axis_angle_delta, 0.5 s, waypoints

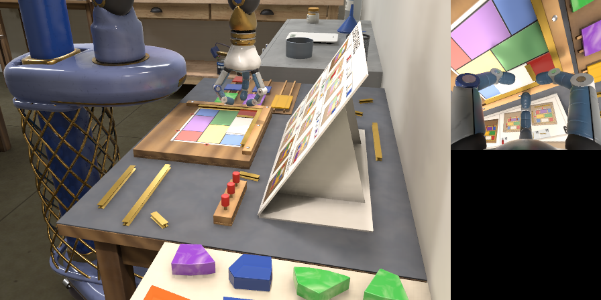R 434 -98 62, -2 -3 -100, 84 55 -3, 37, tips 0 -27 132, 23 13 133, -22 13 133. Base. Camera 665 -1079 435, -24 86 -45, 97 26 -2

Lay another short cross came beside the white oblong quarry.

position: 11.7 10.0 -0.1; rotation: 0.01 -0.14 0.99 16.4; gripper: 2.9; thumb: 0.0 0.4 0.0; index: -0.4 -0.2 0.0; middle: 0.3 -0.2 -0.1
base: 0.0 0.0 0.0
